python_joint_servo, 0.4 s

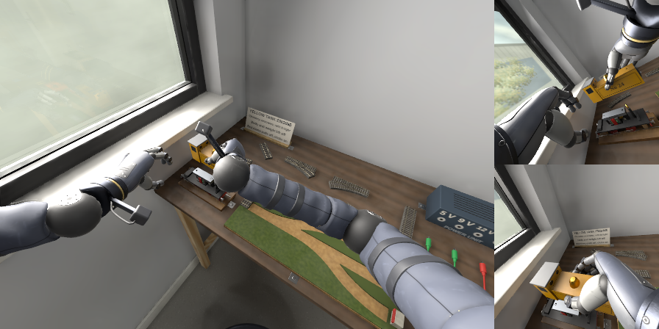R joints 51 8 -65 104 -1 -87 124, 579 93 193, 46 61 -65, 79 -61 0, 41, tips 15 14 124, 21 70 126, 4 70 125, -13 70 122, -27 70 109. L joints 86 79 -108 138 -6 -46 92, 498 227 203, 56 -14 -82, -80 20 -57, 43, tips 15 -18 125, 24 -76 125, 6 -75 125, -10 -40 66, -22 -39 60. Torso joints 747. Base. Camera 132 0 610, 70 0 -72, 0 -100 0
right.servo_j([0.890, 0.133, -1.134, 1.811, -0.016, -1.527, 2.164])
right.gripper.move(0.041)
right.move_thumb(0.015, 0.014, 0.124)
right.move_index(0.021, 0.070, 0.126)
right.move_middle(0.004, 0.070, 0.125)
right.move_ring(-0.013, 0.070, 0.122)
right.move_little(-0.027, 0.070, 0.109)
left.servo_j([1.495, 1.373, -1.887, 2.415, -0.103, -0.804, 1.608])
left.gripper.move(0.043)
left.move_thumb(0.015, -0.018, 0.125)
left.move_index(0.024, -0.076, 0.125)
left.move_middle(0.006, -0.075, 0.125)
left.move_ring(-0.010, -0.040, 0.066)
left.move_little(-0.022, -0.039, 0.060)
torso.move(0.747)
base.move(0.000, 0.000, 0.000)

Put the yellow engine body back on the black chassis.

right.servo_j([0.868, 0.018, -1.193, 1.557, -0.078, -1.322, 2.196])
right.gripper.move(0.026)
right.move_thumb(0.014, 0.036, 0.120)
right.move_index(0.020, 0.059, 0.123)
right.move_middle(0.004, 0.064, 0.123)
right.move_ring(-0.012, 0.067, 0.121)
left.servo_j([1.498, 1.371, -1.886, 2.416, -0.096, -0.807, 1.603])
left.move_little(-0.021, -0.039, 0.060)
